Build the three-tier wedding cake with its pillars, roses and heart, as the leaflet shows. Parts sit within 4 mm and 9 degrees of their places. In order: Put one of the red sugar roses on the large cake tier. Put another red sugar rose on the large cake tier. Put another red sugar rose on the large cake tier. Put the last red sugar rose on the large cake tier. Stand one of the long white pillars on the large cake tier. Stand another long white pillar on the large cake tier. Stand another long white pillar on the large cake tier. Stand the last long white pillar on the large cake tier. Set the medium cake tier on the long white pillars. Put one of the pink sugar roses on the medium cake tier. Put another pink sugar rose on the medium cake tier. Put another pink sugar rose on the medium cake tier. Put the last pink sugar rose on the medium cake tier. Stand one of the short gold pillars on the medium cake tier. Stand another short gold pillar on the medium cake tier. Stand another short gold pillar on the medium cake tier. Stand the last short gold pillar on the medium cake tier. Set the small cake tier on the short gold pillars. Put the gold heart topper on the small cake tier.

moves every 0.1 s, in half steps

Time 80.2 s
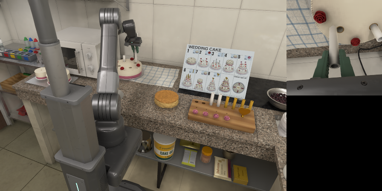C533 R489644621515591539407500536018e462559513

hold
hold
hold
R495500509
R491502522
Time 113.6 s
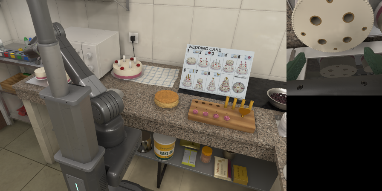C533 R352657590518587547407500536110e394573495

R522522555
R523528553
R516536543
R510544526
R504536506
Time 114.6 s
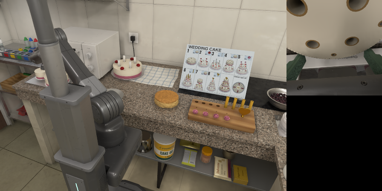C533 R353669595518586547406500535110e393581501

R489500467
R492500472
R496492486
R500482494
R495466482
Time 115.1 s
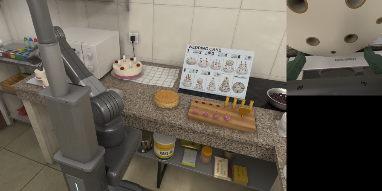C533 R352667590518587547406500535110e393578497

R486454458
R480450443
R480452439
R484464453
R489478469
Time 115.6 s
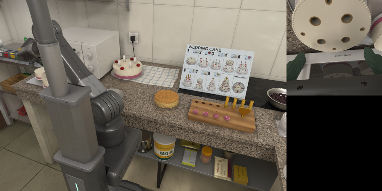C533 R347656577518586547406500535110e393568488

R499490485
hold
hold
hold
R494498487501498498500
R488498473501494490500
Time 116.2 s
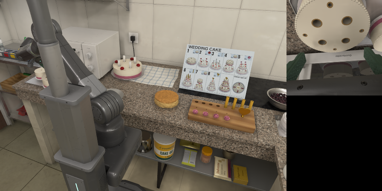C533 R346655575518586547406501535110e393567486

R485496462502486473500
R485494455503478459500
R484492457503474451500
R489492463503472446500
R491494468503472446500
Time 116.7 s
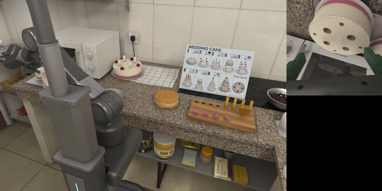C533 R341653564539574555408537515110e384573480

R490494472503472446500
R490496474503472446500
R491500474504472447500
R491504476504472447500
R490510478503472446500
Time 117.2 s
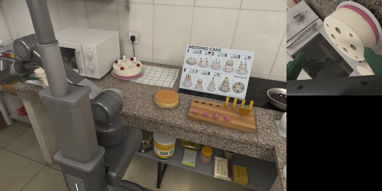C533 R338653557554547570438578495110e375582475

R492518480503470446500
R492526485504470447500
R493534489504472449500
R494542494502476454500
R497540497502484469500
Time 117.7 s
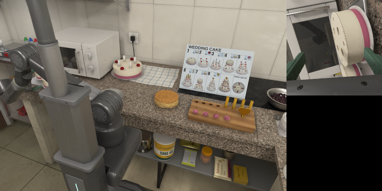C533 R335660553551521584481597487110e368592473

R501532498500492485500
R503518499
hold
R502498501500500500500
hold
R503500503
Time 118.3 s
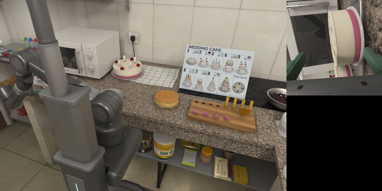C533 R334666552548515587493599487110e367596474

R510512514
R517522524
R520518529
R518506529
R517502526
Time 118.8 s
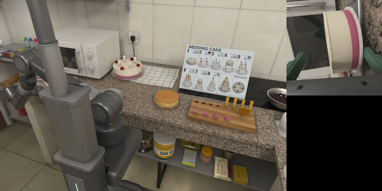C533 R338670559548515586493599487110e368598478

R514502521
R508500513
hold
hold
R503500499502500501460
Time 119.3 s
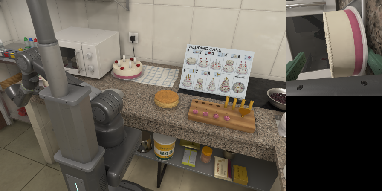C533 R340670562548515586493599487110e369598480

R503500499502500501460
R503498499500500500460
R503498499500500500460
R502498501500500500462
hold
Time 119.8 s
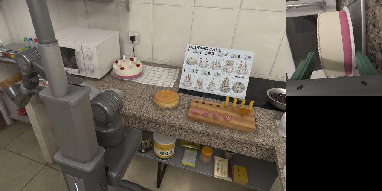C533 R340670562548515587493599487065e369598480

hold
hold
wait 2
R503484499
R503470499502500501500
R501456498513500494500
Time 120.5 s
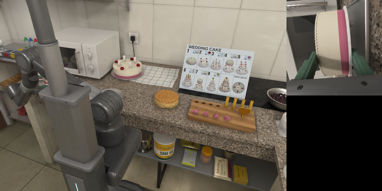C533 R340667562548515586492599487060e370596480

R500450500525500487500
R502458501525500487500
R502468501518500491500
R503480499
hold
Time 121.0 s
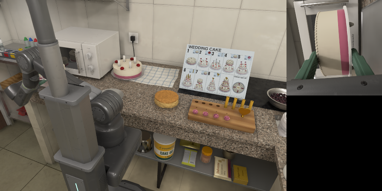C533 R340658562548498587501600502059e370597481

R503496499503500499500
hold
hold
R503488499
R502474501
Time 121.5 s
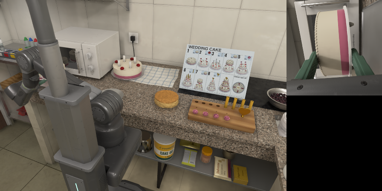C533 R340658562549497587501600502059e370596481

R500454500
R503436499
R504414499
R506398500
R515390500504500499500
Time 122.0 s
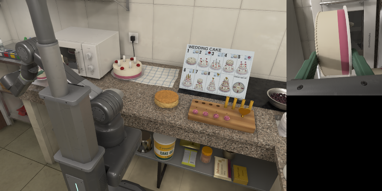C533 R340641562548497587501600502059e375584478

R524390504
R536398505
R544408508
R556422509
R568436511503500499500
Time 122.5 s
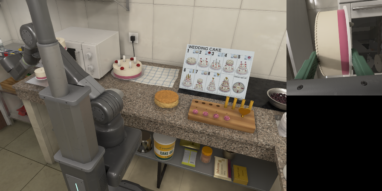C533 R350612564548497588501600503059e389565476

R582448514
R593456517
R601464520
R604470523503500499500
R607476526
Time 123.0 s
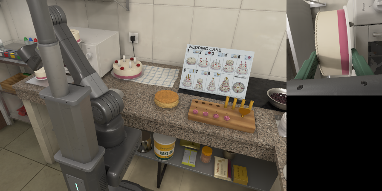C533 R376602569547496588502600504059e407550475

R608482530502500501500
R607488534
R604492535503500499500
R603496539
R604500542
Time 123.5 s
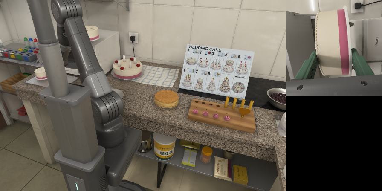C533 R405599579547496588502600504059e425542478

R604500542502500501500
R602500541
R602500543
R602502543503500499500
R600504542
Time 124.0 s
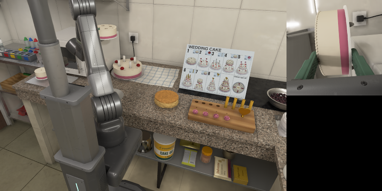C533 R433601592546496589501600504059e440540483

R599504540
R589510537
R576522531
R563538526
R552550521504500499500
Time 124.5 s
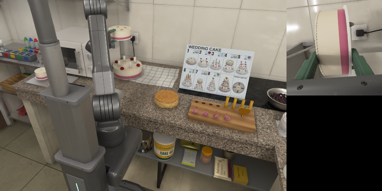C533 R456607602546496589501600504059e451543492

R541566515
R534580511
R523592507
R514594502500500500500
R504584499
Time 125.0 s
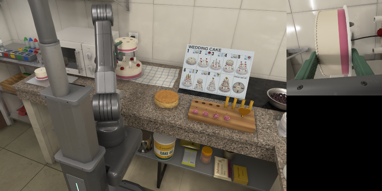C533 R464631606546496589501600504059e454556509

R503566497
R501542498
R501524498
R501508496
hold
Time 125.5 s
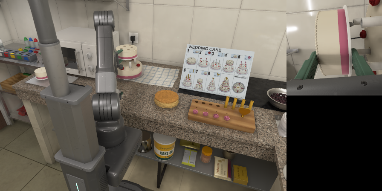C533 R464642606546496589501600504059e454563516

hold
hold
R501504496503498499500
R501512496503496499500
R503518499
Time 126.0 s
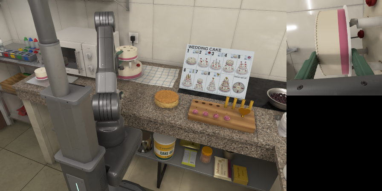C533 R464645606544496590501600504059e454564517

R501516498
R501514496
R501512496503500499500
hold
R501498498
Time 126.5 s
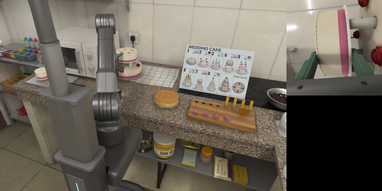C533 R464649606544495589501600505059e455568520

hold
hold
hold
R501498498500500500513
hold
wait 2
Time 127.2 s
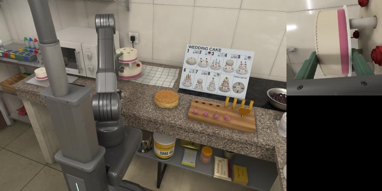C533 R464648606544496589501600504069e454568520

hold
hold
R501498496
R497498489
R493498481
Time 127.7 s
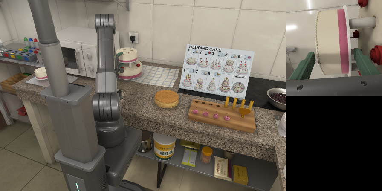C533 R464649605544495590501600504072e454567520

R487498469
R484500457498500499470
R489502442492500498500
R502502427486504498500
R538500415478514495500
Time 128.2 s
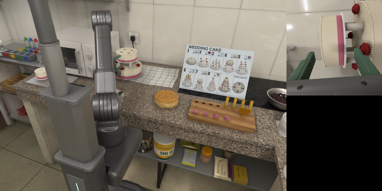C533 R462649590546502589503600496070e451563515

R573502410473526491500
R596502409468536488500
R602502411464542487500
R600500412464544488500
R596500415461546492500
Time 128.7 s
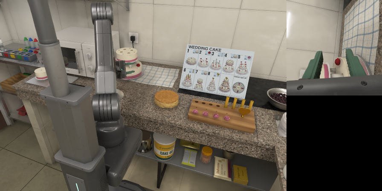C533 R488650565575520563506593463042e454552505

R592502416459546497500
R588504417461548504500
R583502417463548511500
R578502420467548519500
R574504421472546527500
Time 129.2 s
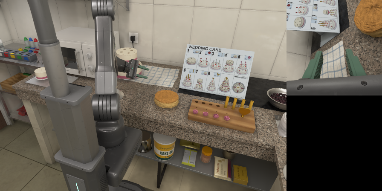C533 R509651545589541521480575437042e458545495

R568506425476546534500
R563506428485544539500
R558506430492542544500
R555504432499538548500
R552504435506536548500
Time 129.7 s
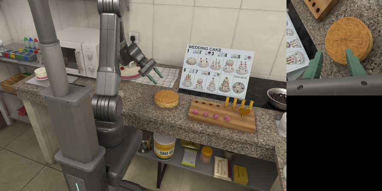C533 R527653524562576481427547450042e468538483

R550502436514536547500
R549502438520534544500
R552502435526532542500
R555502434531532539500
R557498432536534532500
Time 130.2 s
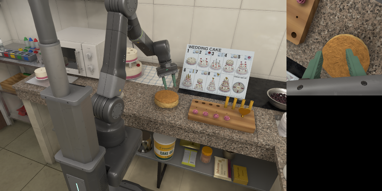C533 R542654506520597489403519485042e480534468

R561498429538534525500
R567498423540536519500
R573498416540538513500
R576496413534536505500
R573496416525534500500
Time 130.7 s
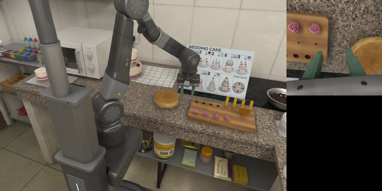C533 R562653483510597521403505523042e490533454

R559508427515528500500
R545522443508520502500
R525528468501510504500
R508524488499504504500
R499514497
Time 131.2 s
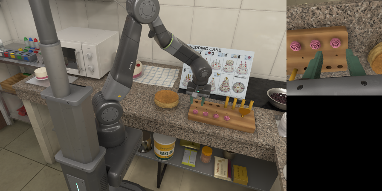C533 R571659473510596525407500536042e500536451

hold
R496500499
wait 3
R496498501
R493500502
hold
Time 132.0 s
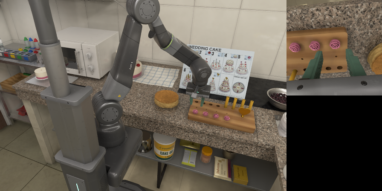C533 R571659473510596525407500536042e500536451

hold
hold
R503510511
R505528523
R509550530
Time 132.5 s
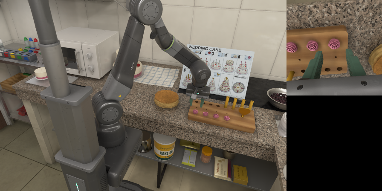C533 R571664476510596524407500536042e503537453

R511566533499500502500
R506562521
R502548507
R498524499
R496506499
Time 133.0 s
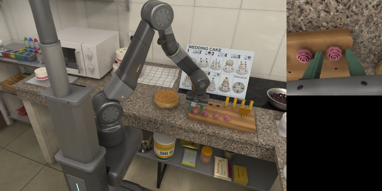C533 R573677480509597524407499536042e514544459

hold
R498498499501500498481
hold
R498500499
hold
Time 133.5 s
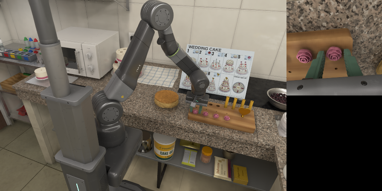C533 R573677480509597524407500536028e514544459

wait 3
R498498499500500500494
hold
hold
R498490499
R498480499
R496466499
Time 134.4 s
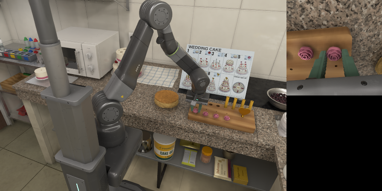C533 R573674480509597524407500536028e512543458

R495450503
R488434517
R476428534
R457440562
R443454587
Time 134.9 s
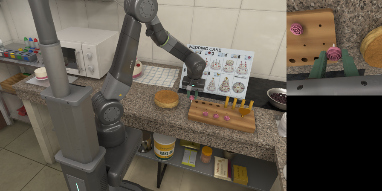C533 R566658490510597524407500536028e498536457

R435466599
R432470600
R432472600
R432472600
R432470602
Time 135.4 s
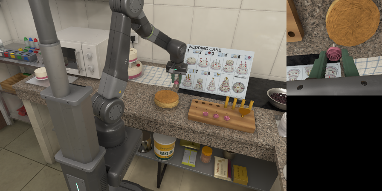C533 R548649519510597524407501536028e485533462

R432470600
R434472601
R434472601
R432472600
R432472600
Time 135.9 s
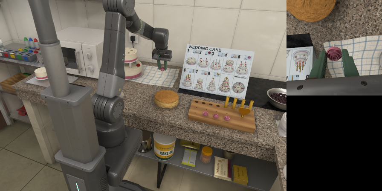C533 R532642544510597524407501536028e477534470

R434472601
R434470601
R432470600
R433472598
R435472599
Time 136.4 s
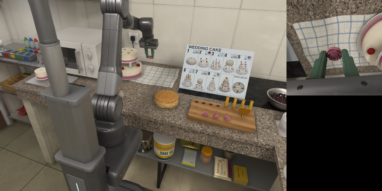C533 R511634576510597524407501536028e472539483

R435470599
R435470599
R435470599
R435472597
R437476593
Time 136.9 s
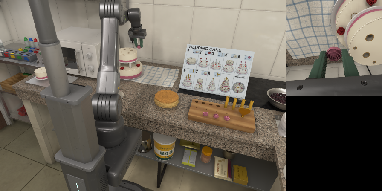C533 R493626604510597524407501536028e466549500

R448488578
R460502559
R479516533
R492522512
R500512500
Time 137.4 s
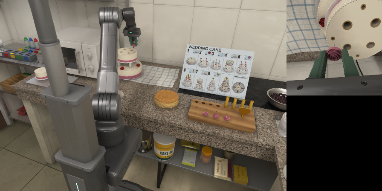C533 R486629616510597524407500536028e462558511

hold
hold
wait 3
R502498494
R504498495
hold
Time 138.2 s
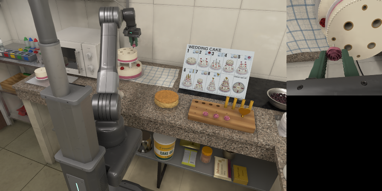C533 R486629615510597524407500536028e462558511

hold
hold
R499510497
R499524497503500499500
R501532496
R501532496
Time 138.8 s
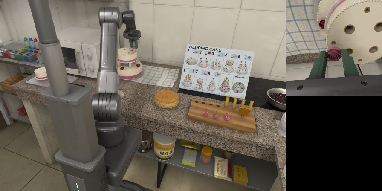C533 R486634615510596525407500536028e462558511

R501532496
R501526498
R501514498
hold
hold
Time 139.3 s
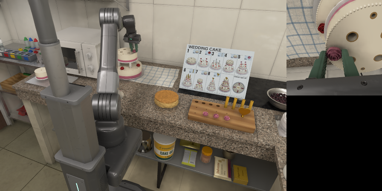C533 R486640615510596525407500536028e462559513

R501498496502500501515
hold
R501498496500500500500
R501498498
R501494498
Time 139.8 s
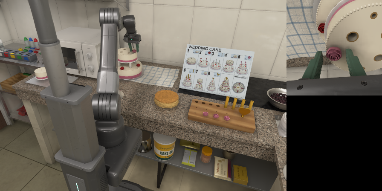C533 R486640615510596526407500536043e462559512

R501480498
R501464496
R507450483
R519448466
R538464439
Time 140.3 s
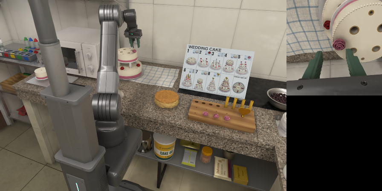C533 R489629610510596526407500536043e463555508

R555490415503500499500
R563506401
R565514395503500499500
R568518394503500499500
R568516392503500499500
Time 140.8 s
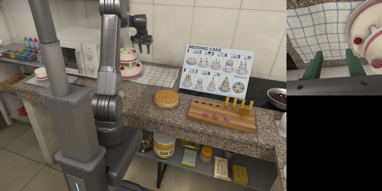C533 R505632585511595528407500536043e469541488

R566516391505500497500
R566516393505500497500
R568516394505500497500
R568516394505502497500
R566516393505500497500
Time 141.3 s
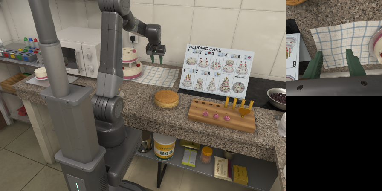C533 R525637553513593534407500536043e473533470

R565516395505500497500
R565516395505500497500
R566518393505500497500
R568518394508502496500
R568516394
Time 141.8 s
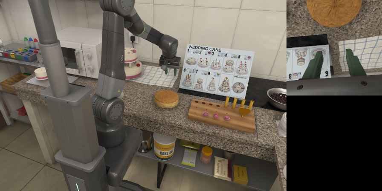C533 R544642523515590540407500536043e477531457

R565516395505500497500
R565518395505500497500
R568518394505500497500
R567518395
R565516395503500497500
